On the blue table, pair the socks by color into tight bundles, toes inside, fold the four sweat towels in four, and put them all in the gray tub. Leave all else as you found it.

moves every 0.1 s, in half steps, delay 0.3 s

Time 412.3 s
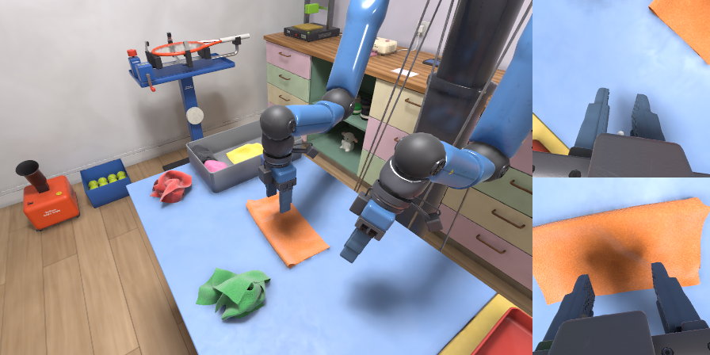C538 R505633393499600500453500588060e552594455 L539623343461591486543532585026e625602389

R464468563493498513500 L484502554513474498500
R463470564495500511500 L481502557514472500500
R463472564495500511500 L481502557514470500500
R464476563495498511496 L481502557514470500500
R469484559497498509500 L480502556513472498500
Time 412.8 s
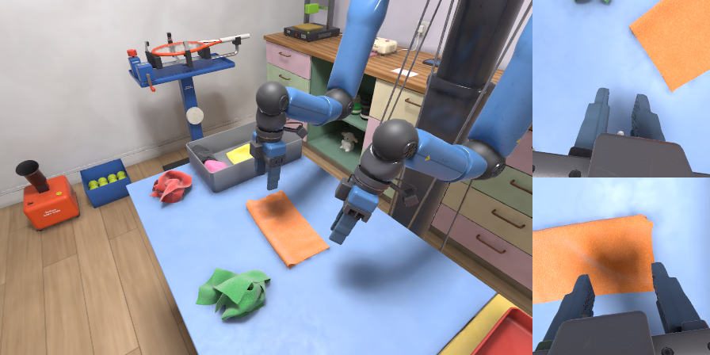C538 R496625409489599493452500588060e554598464 L534624357464592487521522595026e623602391

R470490554497498506500 L480502553511472500500
R473496551499498504500 L481504551508470500500
R475498549500498503500 L484504551507470498500
R477500547500498500500 L483504553507468498500
R475500546500498500500 L483506553507468498500
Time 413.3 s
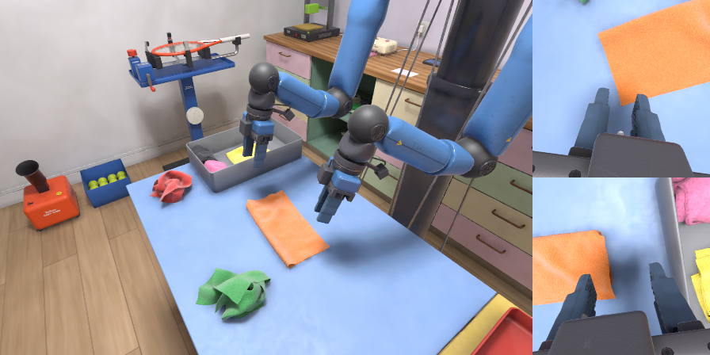C538 R486621426481598489450500587056e556600472 L528625373469594487490511599026e619601393

R475502546500498500500 L483506553507468498500
R477502547501498501500 L481506551507466498500
R478500546501498501500 L481506551507466498500
R478500543500498500500 L483508553506468497500
R481502540500498500500 L484510551506468497500
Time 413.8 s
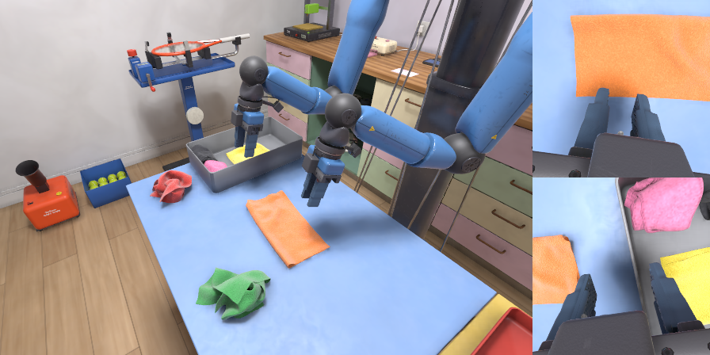C538 R480621438481598489449500586056e555600475 L524626387475595484463506593026e613600396

R482502539500498500500 L481508548506466500500
R484502534500498500500 L481508546506466500500
R486500531501498501500 L484512546507468498500
R489502528500496503500 L482512544507470498500
R492504526499496501500 L482512541507470498503
